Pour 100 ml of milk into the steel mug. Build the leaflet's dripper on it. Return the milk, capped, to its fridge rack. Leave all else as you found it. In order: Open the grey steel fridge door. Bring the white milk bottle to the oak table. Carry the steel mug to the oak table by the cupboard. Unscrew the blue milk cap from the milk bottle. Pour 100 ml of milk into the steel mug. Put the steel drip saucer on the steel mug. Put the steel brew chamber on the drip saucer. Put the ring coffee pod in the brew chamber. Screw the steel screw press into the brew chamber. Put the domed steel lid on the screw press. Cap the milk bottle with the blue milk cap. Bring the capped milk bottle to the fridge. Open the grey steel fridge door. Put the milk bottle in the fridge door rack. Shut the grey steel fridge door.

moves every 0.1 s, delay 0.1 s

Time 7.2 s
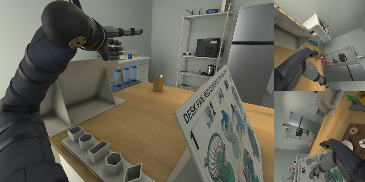C520 R594522277470494595586541530096t515488623i521606624m504606625r487607622l472604602e621568177 L493499366578499562559467426096t515512623i521394624m504394625r487393622l472396602e417545337 E551520

hold
R500499500 L500499500
R500496500e500497500 L500496500e500497500
R500493500e500493500 L500493500e500493500
R500490500e500490499 L500490499e500490500
R500487500e500487499 L500487499e500487500
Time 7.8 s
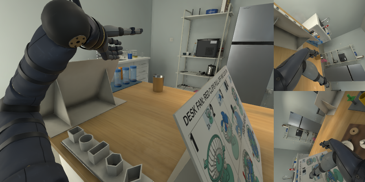C520 R594522277470494595586541530096t515488623i521606624m504606625r487607622l472604602e621568177 L493498366578499562559467426096t515512623i521394624m504394625r487393622l472396602e417544337 E551520

R500484499e500484500 L500484500e500484500
R500481499e500481501 L500480500e500481500
R500478500e500479502 L500478500e500478499
R500476500e500477502 L500476500e499477499
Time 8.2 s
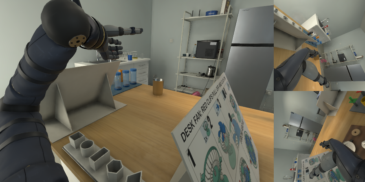C520 R594521277470494595586541530096t515488623i521606624m504606625r487607622l472604602e622566177 L493497366578499562559467426096t515512623i521394624m504394625r487393622l472396602e417543337 E551520

R500476500e500477502 L500476500e500477499
R500480500e500481501 L500481500e500481500
R500481500e500481500 L500481500e500481500
R500482500e500481499 L500482500e500482500
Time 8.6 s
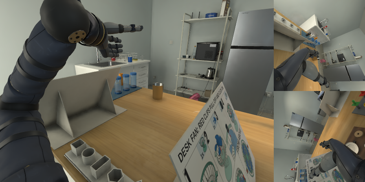C520 R594520277470494595586541530096t515488623i521606624m504606625r487607622l472604602e622566178 L493497366578499562559467426096t515512623i521394624m504394625r487393622l472396602e417542337 E551520

R500483500e500482500 L500483500e500483500
R500483500e500483500 L500483500e500483500
R500482500e500482500 L500482500e500482500
R500482500e500482500 L499482499e500482500
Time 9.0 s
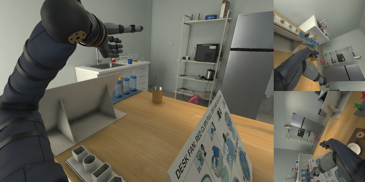C520 R594520277470494595586541530096t515488623i521606624m504606625r487607622l472604602e622566177 L493497366578499562559467426096t515512623i521394624m504394625r487393622l472396602e417542337 E551520

R499482499e500482500 L499482499e500482500
R499481499e500482500 L500481500e500482500
R500483500e500483500 L500483500e500483500
R501483501e500482500 L500482500e500482500
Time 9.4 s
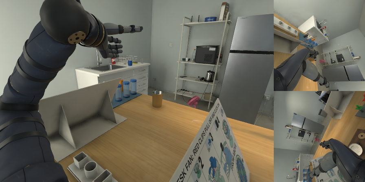C520 R594520277470494595586541530096t515488623i521606624m504606625r487607622l472604602e622566177 L493496366578499562559467426096t515512623i521394624m504394625r487393622l472396602e417542337 E551520

R500481500e500481500 L500481500e500481500
R500480499e500481500 L500480500e500480500
R500480499e500480500 L500480500e500480500
R500480500e500480500 L500480500e500480500
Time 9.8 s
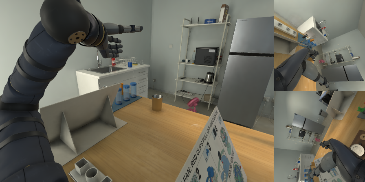C520 R594520277470494595586541530096t515488623i521606624m504606625r487607622l472604602e622566177 L493497366578499562559467426096t515512623i521394624m504394625r487393622l472396602e417542337 E551520

R500480500e500480500 L500480500e500480501
R500479500e500478500 L500479500e500479500
R500479500e500479500 L500479500e500479500
R500479500e500479500 L500479499e500479500
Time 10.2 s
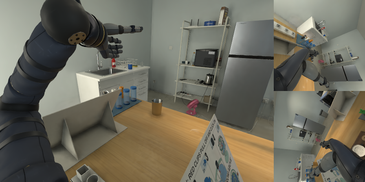C520 R594520277470494595586541530096t515488623i521606624m504606625r487607622l472604602e622566177 L493497366578499562559467426096t515512623i521394624m504394625r487393622l472396602e417542337 E551520

R500478500e500478501 L500478499e500478500
R500479500e500479500 L500479500e500479500
R500480500e500480500 L500480500e500480501
R500479500e500479499 L500479500e500479501
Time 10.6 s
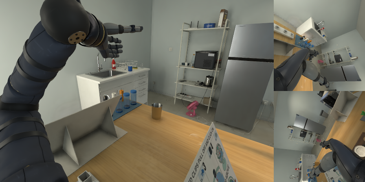C520 R594521277470494595586541530096t515488623i521606624m504606625r487607622l472604602e622566178 L493497366578499562559467426096t515512623i521394624m504394625r487393622l472396602e417542337 E551520

R500477500e500477500 L500477500e500478500
R500479500e500479500 L500479500e500479500
R500478500e500478500 L500478500e500478500
R500477500e500478500 L500477500e500478500
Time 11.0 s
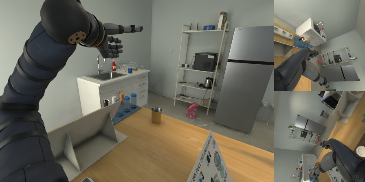C520 R594521277470494595586541530096t515488623i521606624m504606625r487607622l472604602e622566178 L493497366578499562559467426096t515512623i521394624m504394625r487393622l472396602e417542337 E551520

R500478499e500479500 L500478500e500479500
R500480499e500480500 L500480499e500480500
R500480500e500480500 L500480499e500480500
R500481500e500481500 L500481500e500481500
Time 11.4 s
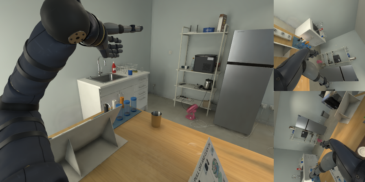C520 R594520277470494595586541530096t515488623i521606624m504606625r487607622l472604602e622566177 L493497366578499562559467426096t515512623i521394624m504394625r487393622l472396602e417542337 E551520

R500482500e500481500 L500482500e500482500
R499483500e500482500 L500483500e500483500
R499482500e500482500 L500482500e500482500
R500481500e500482500 L500481500e500481500
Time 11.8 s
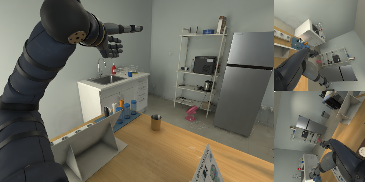C520 R594520277470494595586541530096t515488623i521606624m504606625r487607622l472604602e622566177 L493497366578499562559467426096t515512623i521394624m504394625r487393622l472396602e417542337 E551520

R500481500e500481500 L500480500e500481500
R500482500e500482500 L500482500e500483500
R500483499e500483500 L500484500e500484500
R500485499e500485499 L500485500e500485501
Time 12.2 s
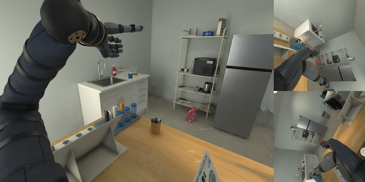C520 R594520277470494595586541530096t515488623i521606624m504606625r487607622l472604602e622566178 L493496366578499562559467426096t515512623i521394624m504394625r487393622l472396602e417542337 E551520

R500488500e499486497 L500487500e500487502
R500491500e499489497 L500491499e500491502
R500495500 L500495499
hold
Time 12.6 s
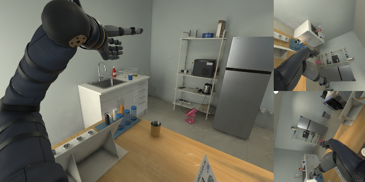C520 R594522277470494595586541530096t515488623i521606624m504606625r487607622l472604602e621568177 L493498366578499562559467426096t515512623i521394624m504394625r487393622l472396602e417545337 E551520

hold
hold
hold
hold
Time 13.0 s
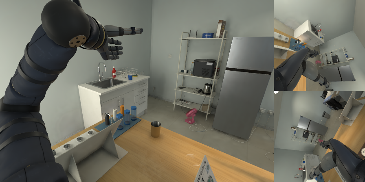C520 R594522277470494595586541530096t515488623i521606624m504606625r487607622l472604602e621568177 L493498366578499562559467426096t515512623i521394624m504394625r487393622l472396602e417545337 E551520

E491504
R500499500 E467514
E433529
E399543
E376553
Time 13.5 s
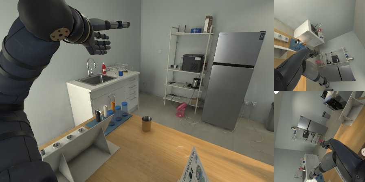C524 R585520292455494589580541543096t515488623i521606624m504606625r487607622l472604602e628566198 L470497363567499574570467437096t515512623i521394624m504394625r487393622l472396602e400543322 E542524

E367557
E374554
E396544
E431529
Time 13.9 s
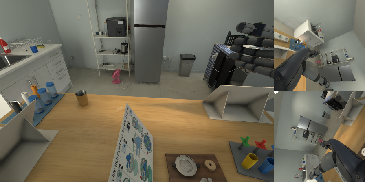C538 R540515328415494552546541579096t515488623i521606624m504606625r487607622l472604602e626562271 L405492329518499598593467483096t515512623i521394624m504394625r487393622l472396602e366538257 E510538

hold
hold
hold
hold
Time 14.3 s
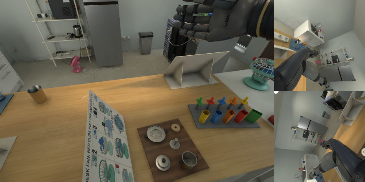C542 R522514334407494536531541586096t515488623i521606624m504606625r487607622l472604602e617560293 L389490311500499600594467499096t515512623i521394624m504394625r487393622l472396602e364537234 E500542

hold
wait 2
E491499
E469497
E437495
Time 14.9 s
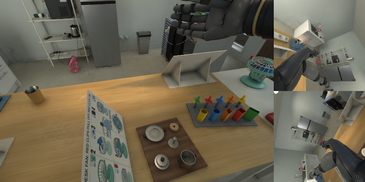C542 R518514335406494533527541587096t515488623i521606624m504606625r487607622l472604602e614560297 L386490306496499600594467503096t515512623i521394624m504394625r487393622l472396602e364537228 E498542

E404493
E376490
E356489
E346488
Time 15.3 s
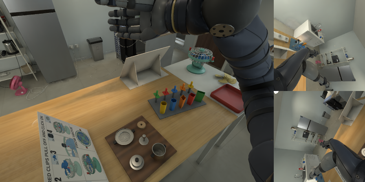C540 R468515331401494486485541590096t515488623i521606624m504606625r487607622l472604602e572561341 L364491246451499587583467546096t515512623i521394624m504394625r487393622l472396602e380538166 E471540

E347488
E359489
E380490
E410493
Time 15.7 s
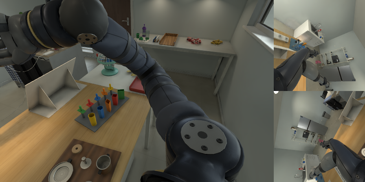C537 R416516293428494431435541564096t515488623i521606624m504606625r487607622l472604602e494562362 L381492163410499543541467585096t515512623i521394624m504394625r487393622l472396602e440539108 E435537

E445496
hold
hold
hold
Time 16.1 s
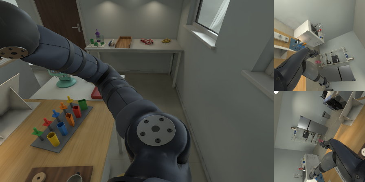C536 R406516276442494419425541551096t515488623i521606624m504606625r487607622l472604602e469562358 L396492142403499525524467591096t515512623i521394624m504394625r487393622l472396602e464539098 E424536

hold
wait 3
R500502499500499499500
R501508494501497497500e501499500
R502517487503493494500e504498503
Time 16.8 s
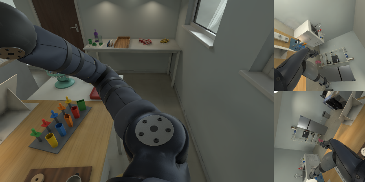C536 R406518275444495418424543549096t515488623i521606624m504606625r487607622l472604602e469563358 L396493142403499525524467591096t515512623i521394624m504394625r487393622l472396602e465539098 E424536

R503526480503489490500e503498502
R506534476503485487500e504499502
R510539473503482484500e506495503
R515543472501481481500e507495504
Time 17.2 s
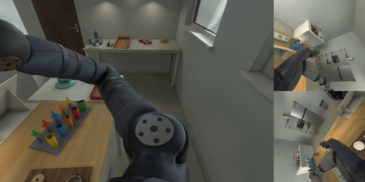C536 R409532264462508408424555536096t515488623i521606624m504606625r487607622l472604602e471562359 L396493142403499525524467591096t515512623i521394624m504394625r487393622l472396602e465539098 E424536

R520543472498480479500e507496504
R524540474495480478500e507496503
R525535478492481477500e509494504
R525529482489484476500e509496504
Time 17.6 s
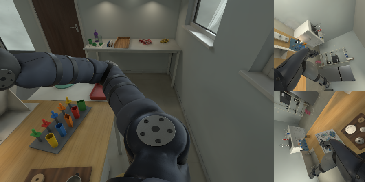C536 R420549253493508401439579511096t515488623i521606624m504606625r487607622l472604602e474560361 L396493142403499525524467591096t515512623i521394624m504394625r487393622l472396602e465539098 E424536

R522522486487487476500e508497504
R517516490486491477500e508497504
R511511494485495479500e508496503
R505508497485498481500e508496504
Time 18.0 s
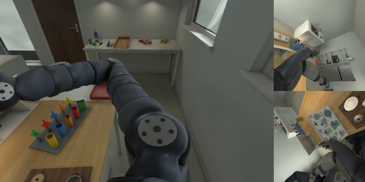C536 R428556248506487401469594486096t515488623i521606624m504606625r487607622l472604602e478559363 L396493142403499525524467591096t515512623i521394624m504394625r487393622l472396602e465539098 E424536

R501506500486501483500e508498503
R498504501489502486500e506499503
R497504502491502489500e504499502
R497503502494502492500e503499502
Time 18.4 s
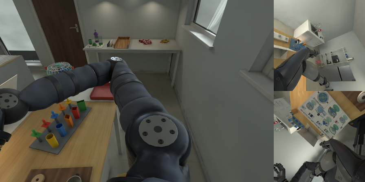C536 R427558248499469405489595469096t515488623i521606624m504606625r487607622l472604602e481558364 L396493141403499525524467591096t515512623i521394624m504394625r487393622l472396602e465540098 E424536

R498501502497502495500
R499500501
hold
hold
R502502495495498494500
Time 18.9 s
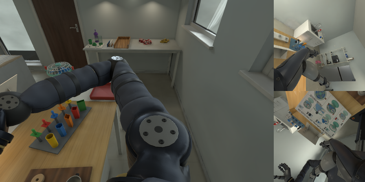C536 R426558249496467406493594467096t515488623i521606624m504606625r487607622l472604602e481558364 L396493142403499525524467591096t515512623i521394624m504394625r487393622l472396602e465539098 E424536

R504504491491497487500
R504505490489496484500
R504504490489496484500
R504503491489497485500
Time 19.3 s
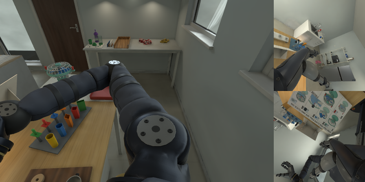C536 R427559246493456411511589455096t515488623i521606624m504606625r487607622l472604602e478565362 L396493142403499525524467591096t515512623i521394624m504394625r487393622l472396602e465539098 E424536

R504503492489497485500
R503503494489497485500
R502502494489497484500e496516496
R501502496489497484500
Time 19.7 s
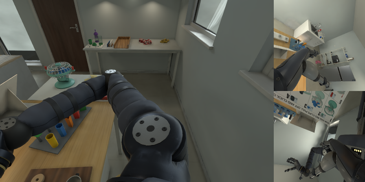C536 R428560243485444418533575443096t515488623i521606624m504606625r487607622l472604602e476572360 L396493142403499525524467591096t515512623i521394624m504394625r487393622l472396602e465539098 E424536

R501502497489497485500
R500502498488498485500
R500501498488498485500
R499502499488498485500
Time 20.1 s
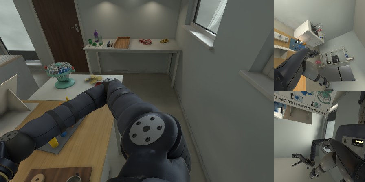C536 R428560242474436428551555433096t515488623i521606624m504606625r487607622l472604602e476581358 L396493142403499525524467591096t515512623i521394624m504394625r487393622l472396602e465539098 E424536

R498502501488498485500
R497502502488498485500
R497502502488498485500
R496503504488499485500
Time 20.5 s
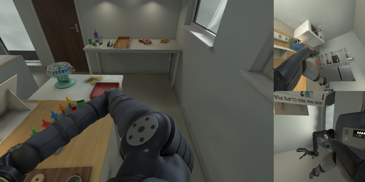C536 R427561242461432438563530428096t515488623i521606624m504606625r487607622l472604602e477590355 L396493142403499525524467591096t515512623i521394624m504394625r487393622l472396602e465539098 E424536

R495504505488499485500
R495505506488499486500e508517493
R494506507487499486500e508517493
R494507508487500486500
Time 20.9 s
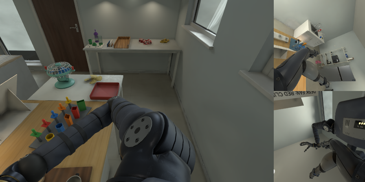C536 R424563245447432450567502426096t515488623i521606624m504606625r487607622l472604602e481598352 L396493142403499525524467591096t515512623i521394624m504394625r487393622l472396602e465540098 E424536

R494507508487500485500
R494508509487500485500
R493511511487500486500
R493512512487500486500
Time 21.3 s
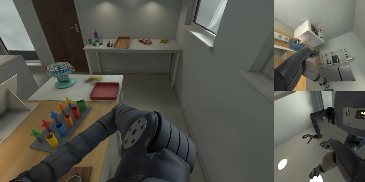C536 R420566249432437462565473429096t515488623i521606624m504606625r487607622l472604602e487606349 L396493142403499525524467591096t515512623i521394624m504394625r487393622l472396602e465539098 E424536

R493512512487501486500
R494514513487501486500
R494517514487502486500
R494518514487502486500e517511494
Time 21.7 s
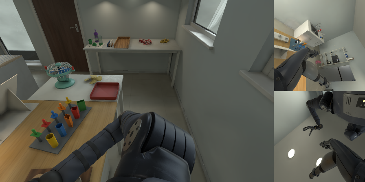C536 R417572255419447474556447436096t515488623i521606624m504606625r487607622l472604602e494613346 L396493142403499525524467591096t515512623i521394624m504394625r487393622l472396602e465539098 E424536

R495519515487502486500e516509495
R496521516487502486500
R497522517487503486500
R498524517486503486500
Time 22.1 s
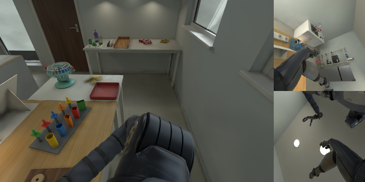C536 R414582262409461485540425447096t515488623i521606624m504606625r487607622l472604602e502616344 L396493142403499525524467591096t515512623i521394624m504394625r487393622l472396602e465539098 E424536

R499525517486503486500
R501526517487504487500
R502528517487505487500
R504530518487505486500
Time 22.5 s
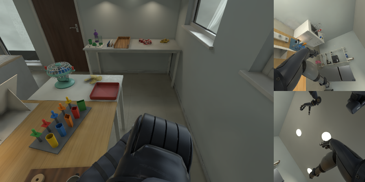C536 R414593270402479496521410462096t515488623i521606624m504606625r487607622l472604602e511619341 L396493142403499525524467591096t515512623i521394624m504394625r487393622l472396602e465539098 E424536

R506531519487505486500e520501497
R508532519487505487500e519499498
R509534519487506487500e520500497
R512535519487506486500
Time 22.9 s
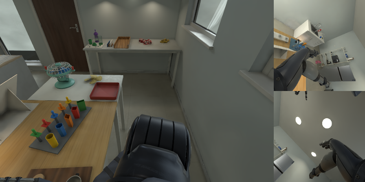C536 R416608279400499505500402480096t515488623i521606624m504606625r487607622l472604602e519620340 L396493142403499525524467591096t515512623i521394624m504394625r487393622l472396602e465540098 E424536

R515536519488507486500
R517537519488507487500
R516535517489507488500
R510522511493504492500
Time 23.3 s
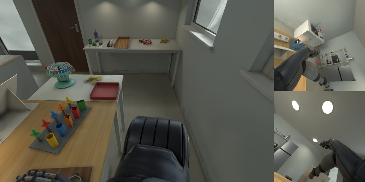C536 R423624287403520513479402499096t515488623i521606624m504606625r487607622l472604602e529618339 L396493142403499525524467591096t515512623i521394624m504394625r487393622l472396602e465539098 E424536

R503508504497502497500
hold
hold
hold
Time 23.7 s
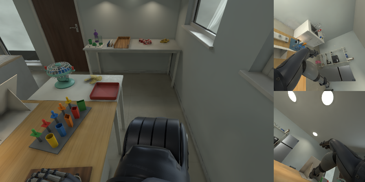C536 R425628289404526514475403504096t515488623i521606624m504606625r487607622l472604602e530618338 L396493142403499525524467591096t515512623i521394624m504394625r487393622l472396602e465539098 E424536

Rt517509502i501507497m500503500r500501500
Rt548539497i502520490m500516497r499508497l499502499
Rt559569479i504529482m500529491r498521491l496506496
Rt536587459i505530476m500537482r497525486l492512490
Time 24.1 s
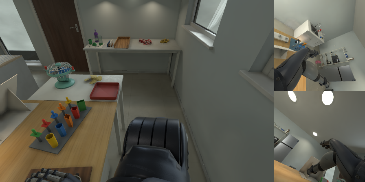C536 R424628289404526514475403504092t551510624i522618618m504618624r487612620l471606602e530618338 L396493142403499525524467591096t515512623i521394624m504394625r487393622l472396602e465539098 E424536

Rt496577456m500528481r496526482l491514488
Rt480547472l492513487
Rt484519489i500503496m501505494r499506495l496505495
Rt492506498i500495504m501498502r500499501l498502497
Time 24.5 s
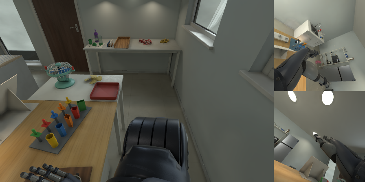C536 R425628289404526514475403504032t564598577i526640601m504651604r483642601l461621588e530618338 L396493142403499525524467591096t515512623i521394624m504394625r487393622l472396602e465539098 E424536

Rt498500502i498472512m500480513r501489507l500496503
Rt502497502i497453507m500455515r502467513l503483510
Rt505495503i498451495m500446504r503449506l506463509
Rt504497501i499472490m500458494r503453496l506457499
